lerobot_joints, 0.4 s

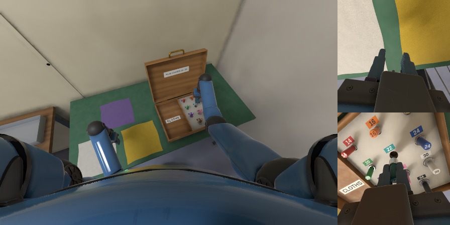R joints 1 36 56 0 -92 -1, 638 -221 103, -1 0 -100, 0 -100 0, 14. L joints 27 -13 123 0 -110 -28, 315 336 117, 0 0 -100, -1 -100 0, 35. Torso joints 815. Base. Head 0 60. Camera 98 -1 874, 50 0 -87, 0 -100 0
{"right_j1.pos": 0.5, "right_j2.pos": 35.6, "right_j3.pos": 55.9, "right_j4.pos": 0.0, "right_j5.pos": -92.2, "right_j6.pos": -0.6, "right_grip.pos": 15, "left_j1.pos": 27.4, "left_j2.pos": -13.3, "left_j3.pos": 123.2, "left_j4.pos": 0.3, "left_j5.pos": -110.0, "left_j6.pos": -27.6, "left_grip.pos": 37, "t1.pos": 815.2, "forward.pos": 0.0, "left.pos": 0.0, "turn_left.pos": 0.0, "pan.pos": 0.0, "tilt.pos": 60.3}

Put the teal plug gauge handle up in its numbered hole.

{"right_j1.pos": 0.5, "right_j2.pos": 36.3, "right_j3.pos": 51.1, "right_j4.pos": -0.1, "right_j5.pos": -87.6, "right_j6.pos": -0.6, "right_grip.pos": 0, "left_j1.pos": 27.4, "left_j2.pos": -13.3, "left_j3.pos": 123.1, "left_j4.pos": 0.3, "left_j5.pos": -110.0, "left_j6.pos": -27.6, "left_grip.pos": 37, "t1.pos": 815.2, "forward.pos": -0.1, "left.pos": 0.1, "turn_left.pos": 0.0, "pan.pos": 0.0, "tilt.pos": 60.2}
